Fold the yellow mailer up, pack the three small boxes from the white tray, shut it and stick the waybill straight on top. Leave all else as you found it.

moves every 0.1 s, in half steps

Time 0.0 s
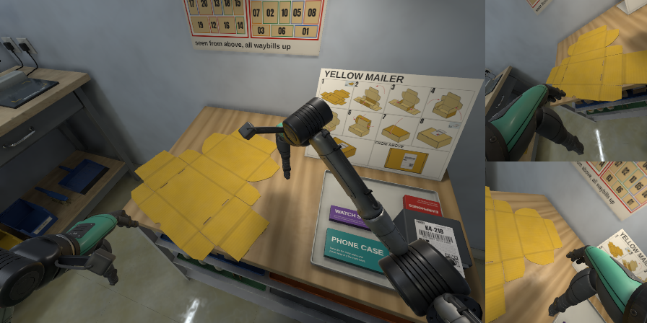C548 R521611351500600501498499600096t515488623i521606624m504606625r487607622l472604602e571614278 L431617295501600500501500400096t515512623i521394624m504394625r487393622l472396602e404623213

hold
Lt507496501i500497499m500499500
Lt537473501i501491496m500491499r500496499
Lt558443487i503475486m500478495r499487495l497496497
Lt551418467i505470479m500461483r497472485l494491493
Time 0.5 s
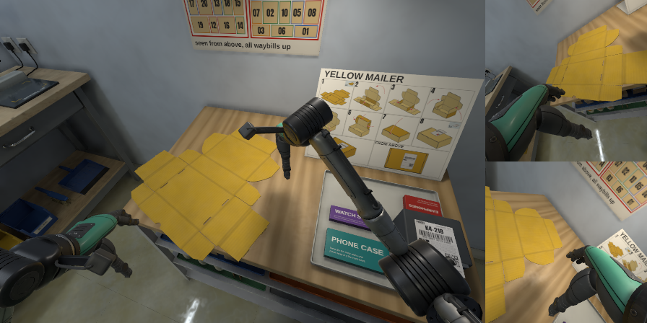C548 R521611351500600501498499600096t515488623i521606624m504606625r487607622l472604602e571614278 L431617295501600499501499400089t551489624i522385620m504384624r487388620l471395602e404623213

Lt511412453i505470475m500464479r496469480l490484486
Lt486438463i503484485r496478484l491484485
Li501492491m500491491r498489489l493487486
Lr499496495l497495493
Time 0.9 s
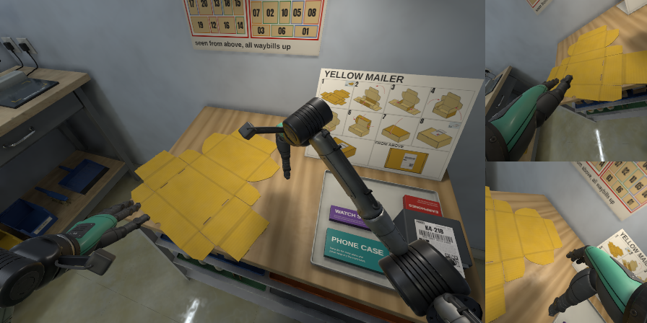C548 R521611351500600501498499600096t515488623i521606624m504606625r487607622l472604602e571614278 L431617295501600500501500400033t563402577i526359600m504348604r483357600l462380589e404623213

Lt493495498i500497497
Rt507504501i500503499m500501500 Lt494497499l499498497
Rt537527501i501509496m500509499r500504499
Rt558557487i503525486m500522495r499513495l497504497 Lt498499500i500499499l499497497
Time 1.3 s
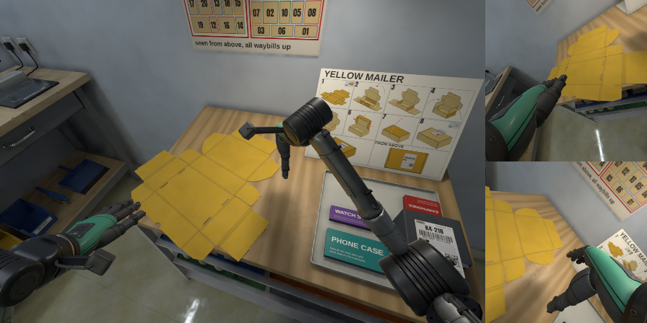C548 R521611351500600501498499600096t526494625i521609623m504609625r487607621l472604602e571614278 L431617295501600500501500400030t555397575i526358599m504347602r483355598l461380589e404623213

Rt551582467i505530479m500539482r497528485l494509493 Lt500499499i500499499
Rt511588453i505530475m500536479r496531480l490516486 Ll500498497
Rt486562463i503516485r496522484l491516485 Li500499498l500498497
Ri501508491m501509491r498512489l493513486 Ll500500499
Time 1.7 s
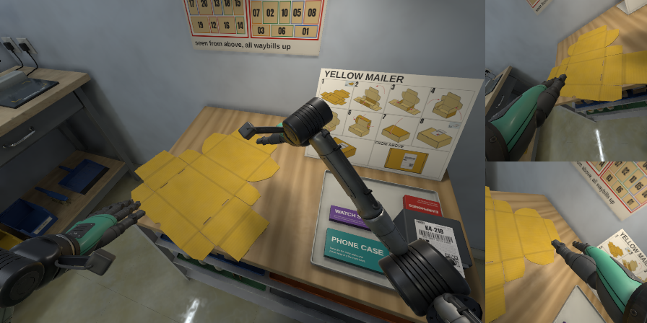C548 R521611351500600501498499600039t570591582i526640602m504650605r484640603l463617593e571614278 L431617295501600500501500400029t556396574i526357598m504347602r483355598l460377585e404623213

Rl497505493
Rt493505498i500503497 Li500500499
R517508478503490501500t495503499l499502497e537514491 L500498526i500500499
R541520441507476503500t496502500e596532473 L499498567
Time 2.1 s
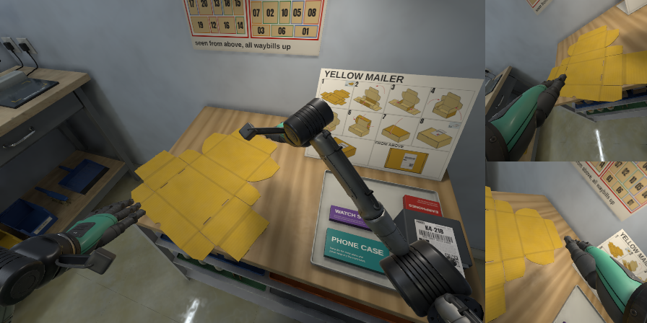C548 R522612349500600502495498600030t558603575i526642599m505653602r483645598l461620589e573615277 L431617297501600500501500400027t556396574i526360602m504347602r483355598l460378585e404622214

R562532414508466505500t498501500i500501499e625546451 L498498584i500499499
R567536407506462506500t499501499i500501499e615552431 L498498577i501496495
R564534406506462506500 L506502548504508500500
R564532406506462506500i500501498 L518510517511520498500
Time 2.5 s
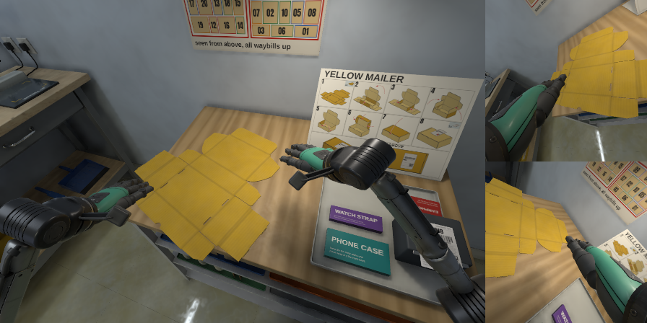C548 R535619331495600507471492595029t555604574i526643598m505653602r483645598l460620588e597625263 L431617312501600499499499400028t556396574i526360601m504347602r483355598l460378585e400615224

R564534406508462505500 L534518498514530496500
R566534405507462503500 L546524490517534497500i500497496
R566534405505462504500i500500499 L555530487515534498500
R564534406506462506500i500500499 L563538484514532496500
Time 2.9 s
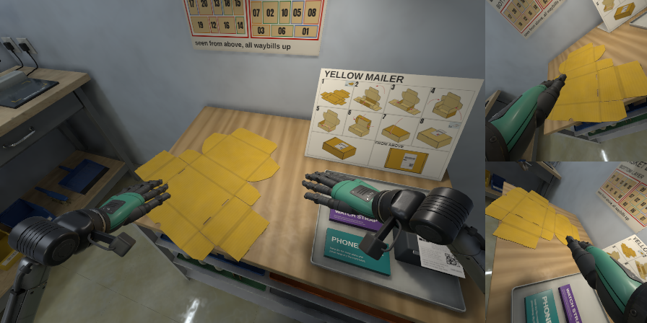C548 R548625312490599511447485583028t555604574i526641600m505653602r483645598l460620588e616630239 L440622310504600509477510403028t556396574i526360601m504347602r483355598l460378585e404622218

R565534412508462505500e559490353 L571542482514532496500
R566532421507462503500i501501499e533490357 L580544476512534497500
R570534423507460503500i501504495e507494364 L585548470512534497500
R571534421508460505500 L591552465514532496500
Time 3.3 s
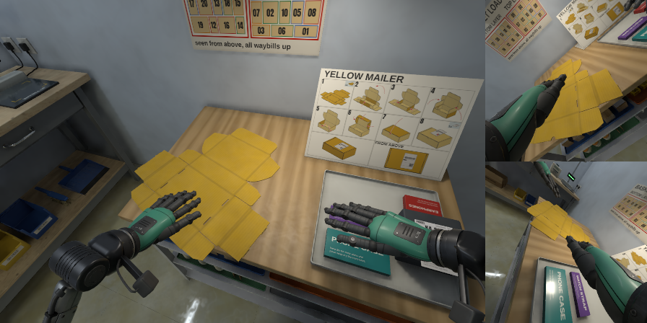C548 R561632294483598514427478564027t555604574i526640602m505653602r483645598l460620588e623628208 L457631306510598517455520413028t556396574i526360601m504347602r483355597l460378585e409628210

R555526437505472504500 L571540470510524496500
R528512469i500503496 L533516484
R508504495499496498500 L506504499
hold
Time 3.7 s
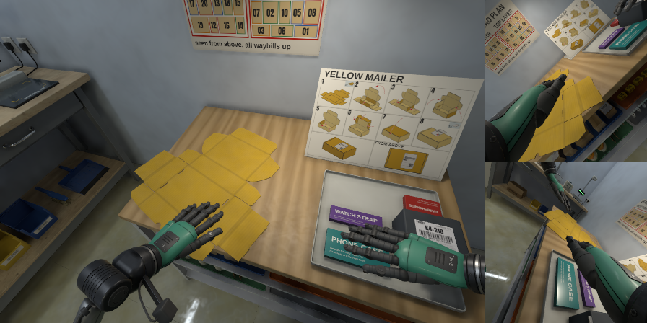C548 R568636286480597514420475554027t555604574i526640601m505653602r483645598l460621588e620628196 L466636302513597520446524419028t556396574i526360601m504347602r483355598l460378585e412630206

hold
hold
B501502499
B503508496
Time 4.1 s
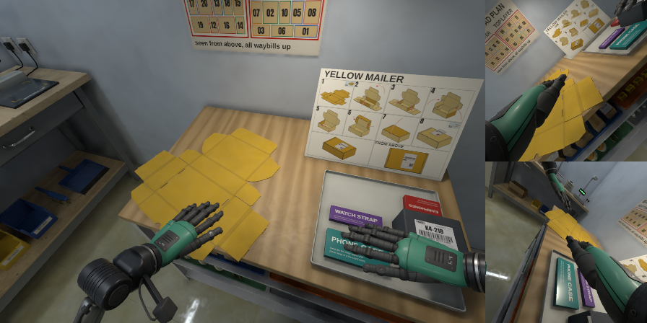C548 R568636286480597514419476554027t555604574i526640601m505653602r483645598l460621588e620628196 L466636302513597520446524419028t556396574i526360601m504347602r483355598l460378585e411630206

B506517491
B510526487
B514534483
B517542479
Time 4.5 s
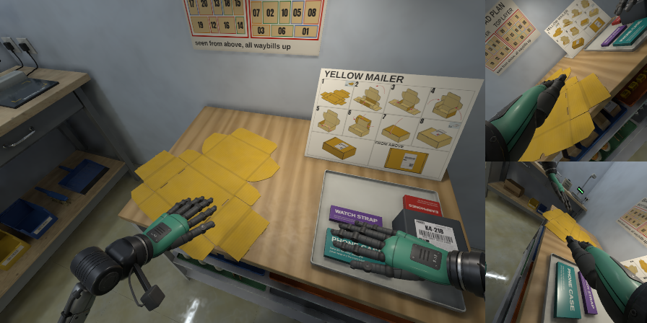C548 R561636288480597515421476557027t555604574i526640601m505653602r483645598l460621588e610628196 L460636307514597520443524421028t556396574i526360601m504347602r483355598l460378585e402630213

B519548476
B522554473
B524559470
B526563468
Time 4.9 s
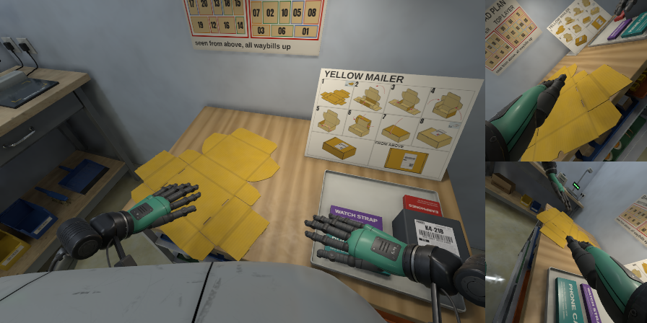C548 R546636293482597516426476563027t555604574i526640601m505653602r483645598l460621588e587628198 L446636320515597519437524426028t556396574i526360601m504347602r483355598l460378585e381630231

B527565467
L500500500 B527566466
B527567466
B527566466
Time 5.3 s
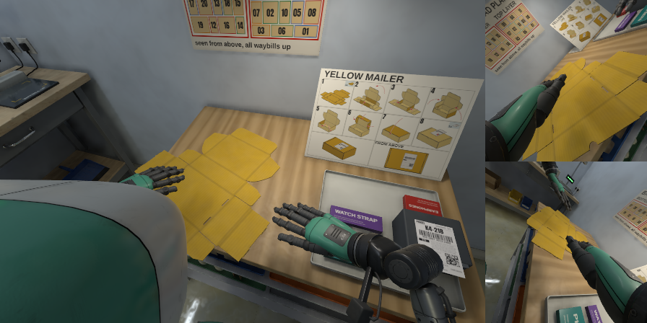C548 R527636301483597518433476570027t555604574i526640601m505653602r483645598l460621588e560628202 L431636338517597517430524432028t556396574i526360601m504347602r483355598l460378585e358630255

B527564467
B525561469
L503500501500502500500 B523557471
B521552474
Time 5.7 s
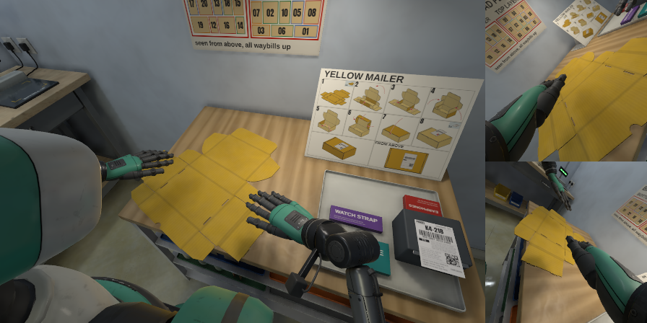C548 R511636311485597519439476576027t555604574i526640601m505653602r483645598l460621588e534628209 L418636356519597515424524439028t556396574i526360601m504347602r483355598l460378585e338630280

B518545477
R502500499 L502498499 B515538481
B512530485
B509522489
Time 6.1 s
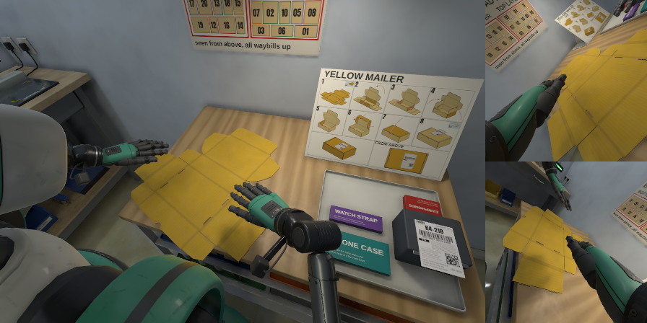C548 R501636317486597520444476579027t555604574i526640601m505653602r483645598l460621588e518628214 L411636368520597514421524444028t556396574i526360601m504347602r483355598l460378585e326630297

B505513493
hold
hold
hold
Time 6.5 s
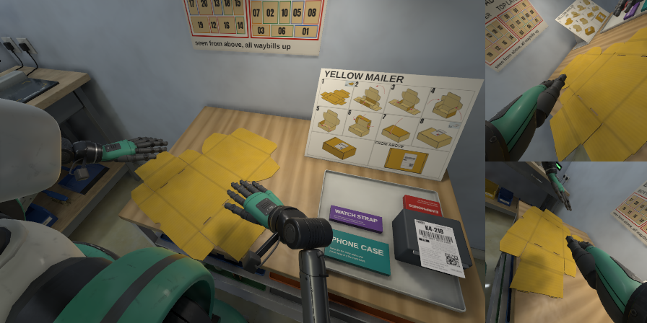C548 R499636319486597520445476580027t555604574i526640601m505653602r483645598l460621588e515628215 L410636370520597514420524445028t556396574i526360601m504347602r483355598l460378585e324630301

hold
hold
R486544497 L491544496
R476588491500498500500 L486588492500498500500
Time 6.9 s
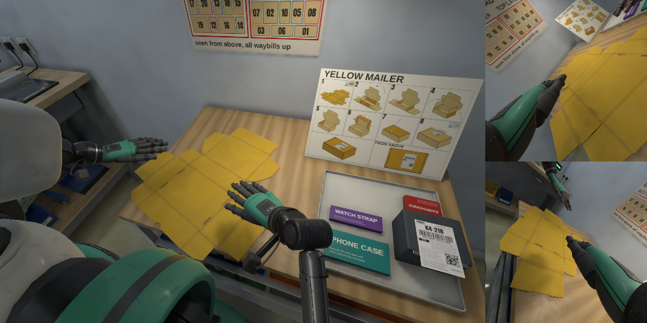C548 R498639319486597520445476580027t555604574i526640601m505653602r483645598l460621588e513628214 L410639370520597514420524445028t556396574i526360601m504347602r483355597l460378585e324630298

R472604489 L484604489
R476592491500498500500 L486592492500498500500
R485568495 L491570496
R496546498 L497546499
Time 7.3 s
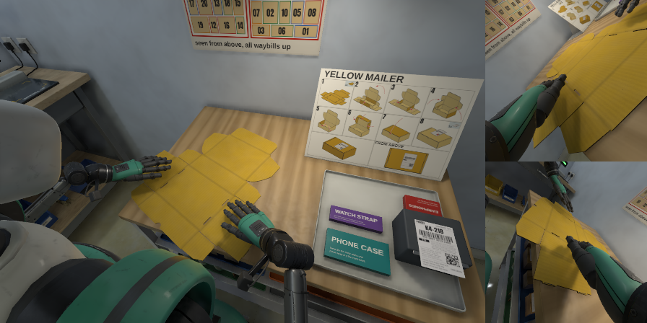C548 R494658317486597519444476579027t555604574i526640601m505653602r483645598l460621588e505629209 L407658368520597513421524444028t556396574i526360601m504347602r483355597l460378585e324631287

R500530500 L500530500
R500524500 L500524500
R500514500 L499514498
hold
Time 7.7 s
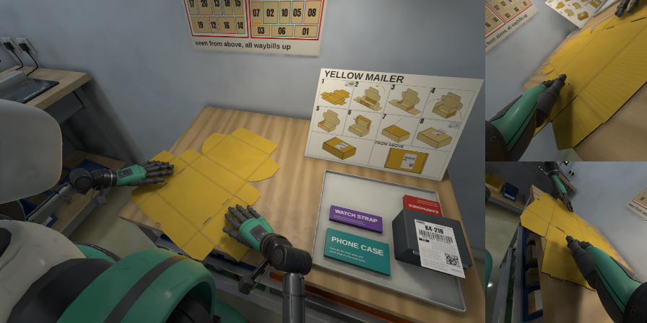C548 R494663317486597519444476579027t555604574i526640601m505653602r483645598l460621588e504630208 L407663368520597514421524444028t556396574i526360601m504347602r483355597l460378585e325632286

L500500500
hold
R500500500
R500502500 L500502500
R500506500 L500506500
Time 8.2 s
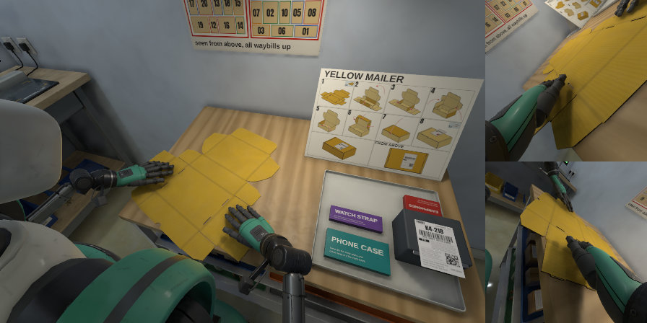C548 R494664317486597520444476579027t555604574i526640601m505653602r483645598l460621588e504630208 L407664368520597514421524444028t556396574i526360601m504347602r483355597l460378585e325632286

R500508500 L500508500
R500508500 L500508500
R499508498 L500508500
R500508500 L500508500
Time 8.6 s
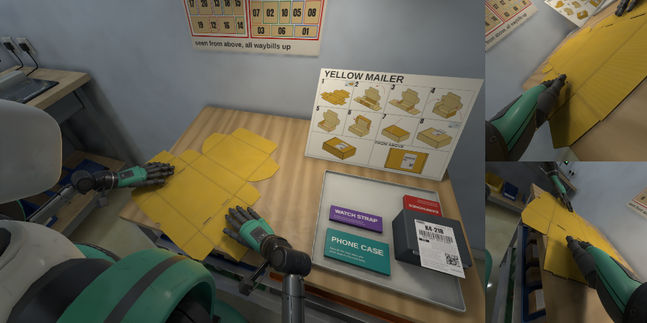C548 R494665317486597520444476579028t555604574i526642599m505653601r483645598l460621588e504630208 L407665369520597514421524444028t556396574i526359600m504347602r483355597l460378585e325632285

R506508506i501503496 L500508500500498500500i501497496
R511508514500498500500m500499502 L502508499i501497496m501500500
R521506530499496498500i500502496 L502508499498496501500i501498496
R531504542497494499500m499498502 L503506498498492501500i501498496
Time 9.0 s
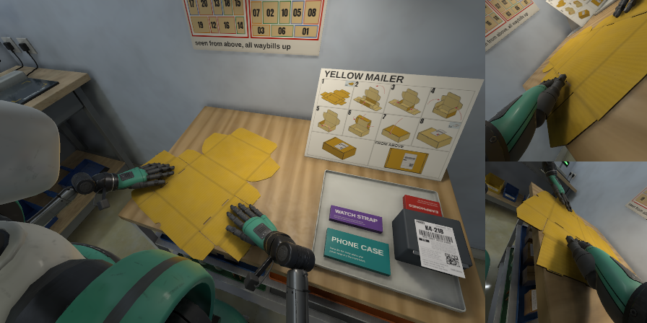C548 R496666321485597521442475577030t555604574i528643598m506655601r483645597l460621588e506631211 L407666368521597515423525442030t556396574i527357598m505345600r483355597l460378585e325632284

R540504553497492499500i499501497m498498503r499501499 L507506496499490503500i501498496
R544506560497490499500i499501496 L507506493499490503500i500499496m500502502
R545506564498490497500i498501496m497497503r499500500 L507506493497490502500i500499496
R543504565498492497500i498499499m497496505r500497503 L509506492497490502500i500501499m499503503
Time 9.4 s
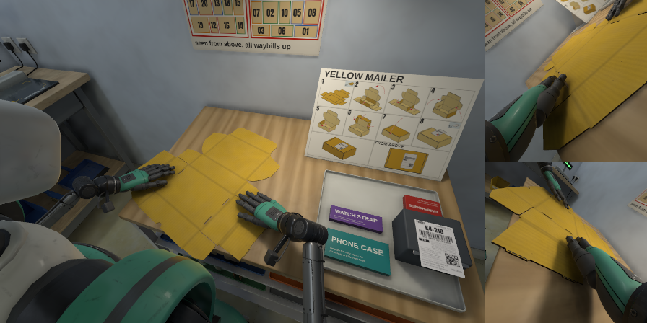C548 R505667333483597519436475572031t555604574i527644594m506656599r482647596l460621588e515634225 L408667367519597516427525436031t556396574i527356595m505345599r482355597l460378585e329634280

R537504559497494499500i499500498 L509506492499492503500
R532504551497494499500i500498502m497495505r500498502 L509506492499492503500i500502503m499503504
R523506537i500498503m497494506r499499501 L507506496497494502500r500501502
R515506524496498498500m498495505r499498501 L505508497497496502500i500501502
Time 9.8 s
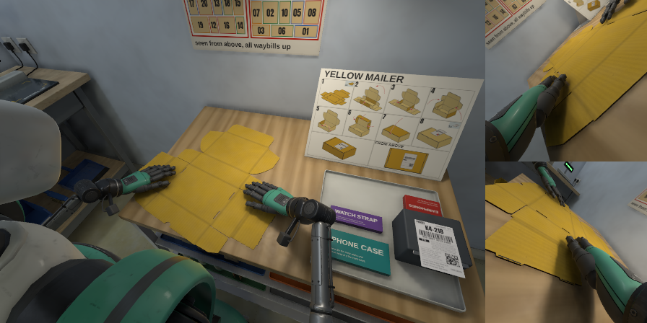C548 R510667342482597519433474569030t555604574i526643595m505655599r483646596l460621588e520634237 L410667366519597518430526433031t556396574i527356595m504344599r482354596l460378585e332636277

R507506512i500500502m497495505 Lm500505506
Rm497495506r499498502 Lm500506507r500502502
Ri500497504r498498502 Li500501502
Ri500499502 Li500501503m501506508
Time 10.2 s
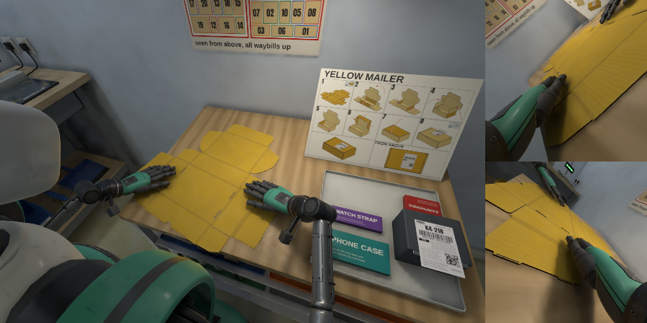C548 R510667342482596519432474568030t555604574i527643596m505655600r483645597l460621588e520634239 L410667366519596519431527433031t556396574i527356595m504345600r482354597l460378585e333636276

R503506505m497494507r498498503 Lm501507508
R506508513r499498503 L500508500495498503500m501506507
R509508525496500498500i500500501m497493507 L502510499495496503500i500501501
R513508544495496496500i501500500r499499502 L502510496495494503500i499502502r500502502
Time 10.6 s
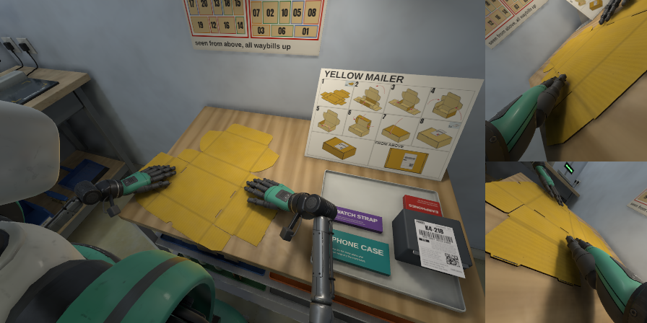C548 R511667346481596519431473567030t555604574i527644596m505654601r482645598l460621588e520635241 L410667365519596519432527432031t556396574i527355596m505345600r482355597l460378585e333637276

R518508559495492496500i501500500 L501510494495492503500
R519510568493492497500i500499501m496493507 L503510493495490503500i499501501
R518510567493494497500i499500500r500498501 L506510494495490503500i500502502m500506507r500502502
R513508551495496496500i499499501r501495505 L506510494493492504500
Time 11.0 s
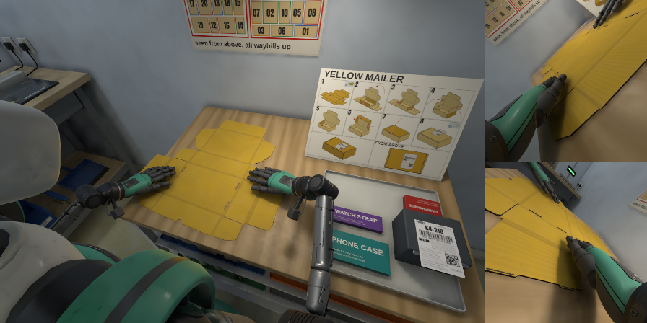C548 R515667359480596518427473563029t555604574i528643597m504654601r482645598l460621588e522634257 L411667364518596520437527427031t556396574i527356596m505345600r482355597l460378585e337638272

R509508534495496496500i499500499m497492508r500499501 L502510496i500503503m500507507
R504510518i499500500m497493507 L501510497495498503500m500507507r500502503
Ri499501498m497494507r499501498l500502497 Lm500507508
Rr498501498 Li500503503m500509509
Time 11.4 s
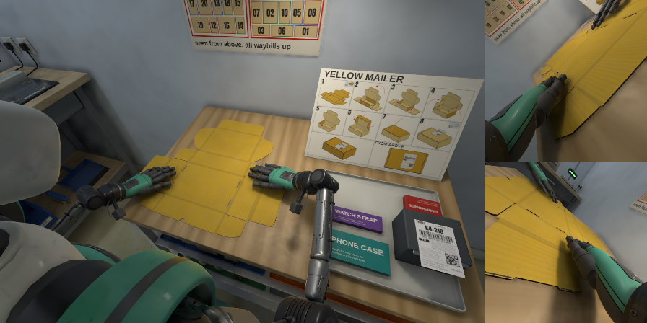C548 R515667361479596518426472561028t555604574i527643598m504653602r483644599l460621588e522633262 L412667364518596521438527426031t556396574i527356596m504345600r483355597l460378585e338638270

R502510503i499501497m498494507r498500497 Li500503504m500510510
R502508503 L498508501r500502502
R502496503i499501497r499500497 L498498501r500501501
R501480502i500500499 L497484499m500510510r500501501
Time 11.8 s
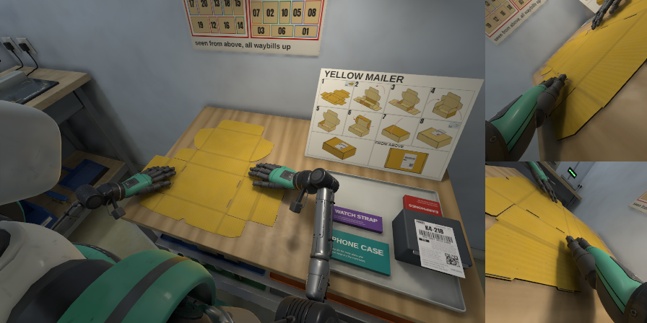C548 R515666362480596517426473561028t555604574i526644595m504652604r482644596l461621588e522633262 L412666364517596520438527426028t556396574i527358598m505348603r483356599l460378585e338639271

R499470503i500500501m497494506r501499502 L499472498
R498464501495504496500i501499502m498496504r501499503 L500464500497502502500i500499499m500506506r500500499
R492466491496516498500m501503496 L499460503498516504500i500498497r500499499
R482468483496528498500i501500500m502506494r500500501 L501458506498530504500m500495495
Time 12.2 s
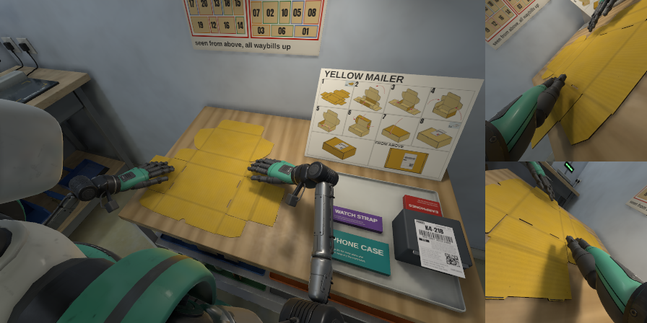C548 R515659361483597516430476568026t555604574i527643597m502648607r482643599l461621588e524632261 L412659364516597517432524431025t556396574i527358598m505355610r483355598l460378585e336639275

R471470473496534498500m502506494r500502499 L504456510498538504500m500493493
R465470470497536499500 L506456513498540504500m500493493
R461472463497534499500m501501499 L508454514498540504500m500496496
R456472459497534499500 L511452517497540502500m500498498e487484586
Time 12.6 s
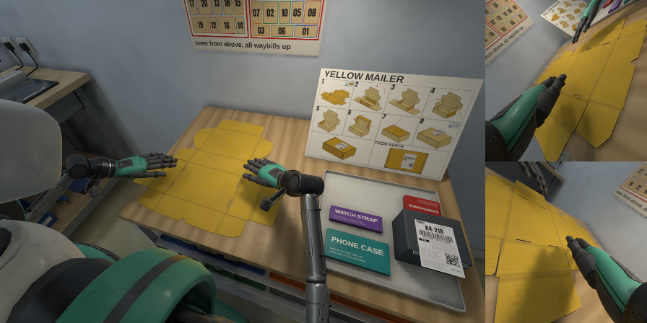C548 R507653354488598518449479584029t555604574i527643597m504653602r482645597l461621588e523633248 L413649366517598511414521453029t556396574i527357597m505347602r483355598l460378585e328634293

R451472455497534499500 L513452520497540502500
R446474451497536499500e473514446 L515452524497540502500
R440474445496534498500e465516451 L516448525498538504500
R437474448496534498500 L516450525498536504500
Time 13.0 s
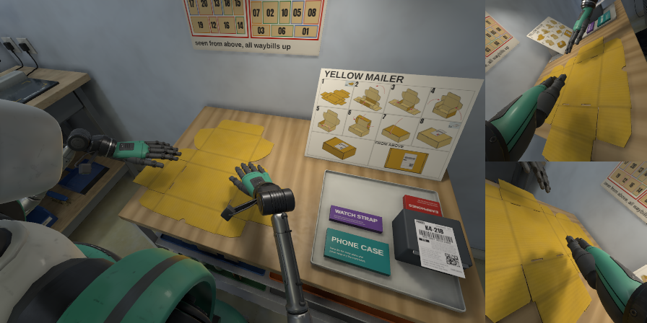C548 R496647344494598519472480594029t555604574i527643597m504653602r482645598l461621588e518636236 L417639371517598504404518479029t556396574i527357597m505347602r483355598l460378585e329630312

R440474469496534498500 L512468516498524501500
R445478494497536499500 L503488505
R433476518497536499500
R424476529496532498500 L500500500
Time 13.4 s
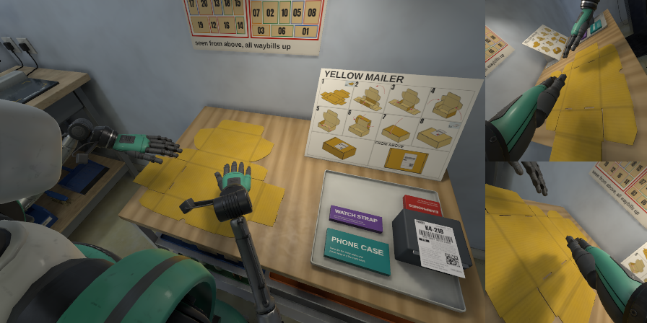C548 R482642343499598518497482598029t555604574i527643597m504654602r482645598l461621588e509641240 L417636372517598502402517486029t556396574i527357597m505347602r483355598l460378585e331628319

R445484522499520498500
hold
hold
hold
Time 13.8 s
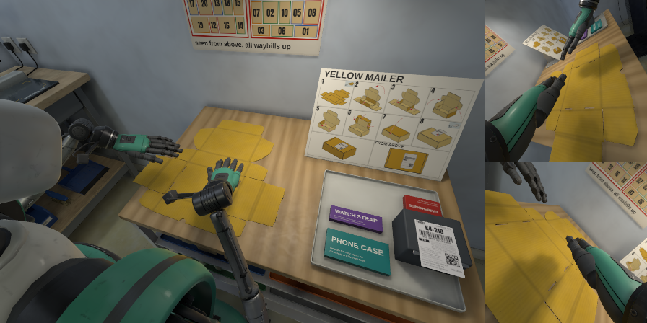C548 R478640345500598518503482598029t555604574i527643597m504654602r482645598l461621588e505644248 L418636372517598502403517486029t556396574i527357597m505347602r483355598l460378585e331628319

R500500500
hold
Lt503502501i499501502m500501501
Lt518519511i496509510m499523517r500509508l500501502
